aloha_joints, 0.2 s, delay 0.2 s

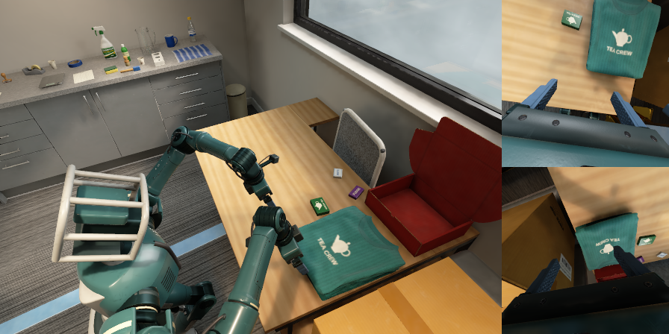R joints 134 33 -109 91 -70 85 -126, 508 -152 1071, 35 0 -94, 0 100 0, 100. L joints 128 22 -99 85 -74 89 -118, 508 75 1074, 34 0 -94, 1 -100 0, 100. Torso joints 261. Base. Camera 307 -553 1820, 17 72 -67, 95 -30 -8
[2.226, 0.388, -1.731, 1.478, -1.287, 1.559, -2.062, 0.91, 2.342, 0.576, -1.900, 1.589, -1.229, 1.479, -2.201, 0.91, 0.261, 0.000, 0.000, 0.000]

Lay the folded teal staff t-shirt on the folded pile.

done
